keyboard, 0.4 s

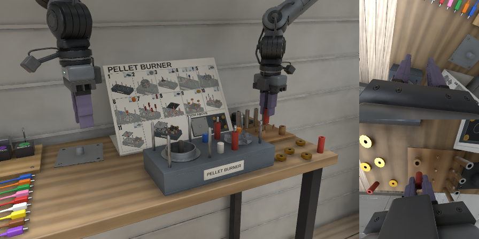R 286 269 889, -1 100 0, -62 -1 79, 17. L -218 185 587, 0 100 0, -51 0 86, 36. Base. Camera 373, -1 31 95, 100 3 0

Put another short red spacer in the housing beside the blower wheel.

R> a44 r66 s37 e7 x8
